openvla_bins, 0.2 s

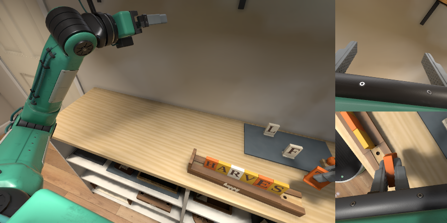R 451 189 447, -25 54 81, 72 -45 52, 11. L -57 -252 439, 66 -44 61, 73 16 -67, 110. Base. Camera 593, 0 -75 -66

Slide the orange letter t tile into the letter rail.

117 142 113 127 107 109 0 128 128 128 128 128 128 255 128 128 128
